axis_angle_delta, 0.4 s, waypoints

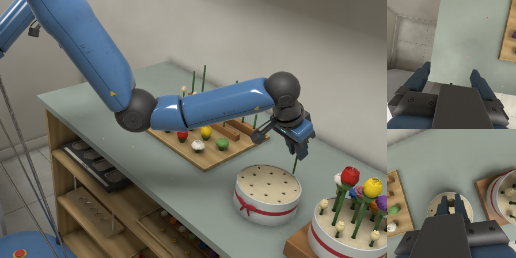R 534 -604 172, 49 -8 -87, -18 -98 -1, 17. L 400 238 194, 41 3 -91, -2 -100 -4, 94. Base. Camera -297 -1005 739, 63 58 -52, 71 -70 8

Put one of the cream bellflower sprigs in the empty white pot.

right position: -1.1 -2.6 -1.5; rotation: -0.72 0.33 -0.62 0.2; gripper: 0.0
left position: 0.0 0.0 0.0
base: 0.0 0.0 0.0
